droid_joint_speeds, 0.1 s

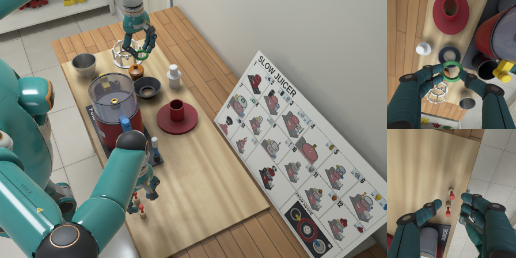R joints 67 93 -72 132 -92 74 42, 305 -324 106, -4 -1 -100, -97 -25 5, 36, tips 0 -27 145, 12 26 147, -12 26 147. L joints 96 48 -70 89 -84 94 -104, 497 116 231, 2 1 -100, -97 -26 -2, 28, tips 0 22 144, 12 -23 146, -12 -23 146. Torso joints 483. Base. Camera 217 -823 1007, 28 56 -78, 89 -45 0

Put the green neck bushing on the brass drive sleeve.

[0.00, 0.00, 0.00, 0.01, 0.00, 0.00, 0.00, 0.71, 0.000, 0.000, 0.000, 0.000, 0.000, 0.000, 0.000, 0.000, 0.000, 0.22, -0.12, 0.12, 0.37, 0.20, 0.14, 0.57, 0.90, 0.000, 0.000, 0.000, 0.000, 0.000, 0.000, 0.000, 0.000, 0.000, 0.000, 0.000, 0.000, 0.00]
